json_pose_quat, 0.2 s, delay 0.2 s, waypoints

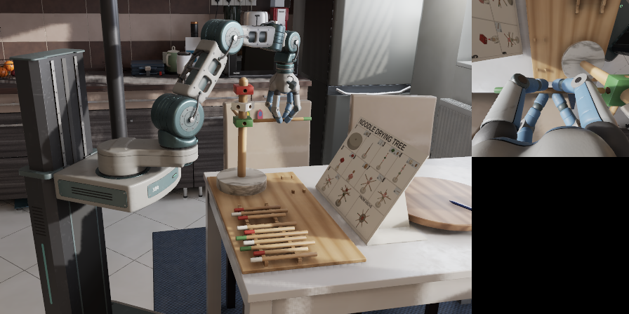R 392 467 1011, 0 0 -100, -98 22 0, 17, tips 0 -18 156, 18 0 156, 0 18 156, -18 0 156. Base. Camera 816 -1087 1439, -34 88 -34, 93 36 1
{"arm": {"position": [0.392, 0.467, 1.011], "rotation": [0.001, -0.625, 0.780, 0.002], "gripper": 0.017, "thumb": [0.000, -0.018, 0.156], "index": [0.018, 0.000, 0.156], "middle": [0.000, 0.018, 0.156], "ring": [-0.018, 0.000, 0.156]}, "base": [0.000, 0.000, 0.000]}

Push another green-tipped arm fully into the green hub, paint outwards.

{"arm": {"position": [0.384, 0.461, 1.013], "gripper": 0.003, "thumb": [0.000, -0.011, 0.152], "index": [0.007, 0.000, 0.151], "middle": [-0.001, 0.007, 0.150], "ring": [-0.006, 0.000, 0.150]}}
